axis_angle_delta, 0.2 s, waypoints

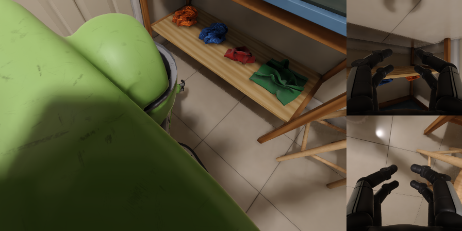R 611 -333 496, -2 21 -98, 90 43 8, 24, tips 18 -20 146, 18 20 147, -18 20 147, -18 -20 147. L 413 563 197, 65 57 -50, -66 75 -1, 43, tips 19 29 147, 18 -30 147, -18 -30 147, -18 30 147. Base. Head 58 64. Camera 64 52 967, 23 37 -90, 85 -53 0

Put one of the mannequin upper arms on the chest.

right position: 0.0 0.0 0.0; gripper: 2.4; thumb: 0.0 0.0 0.0; index: 0.0 0.0 0.0; middle: 0.0 0.0 0.0; ring: 0.0 0.0 0.0
left position: -3.2 1.1 -6.6; rotation: -0.45 0.36 0.82 24.2; gripper: 3.8; thumb: 0.0 -0.2 0.0; index: 0.0 0.3 0.0; middle: 0.0 0.2 0.0; ring: 0.0 -0.2 0.0
base: 0.0 0.0 0.0
head: -0.1 0.0
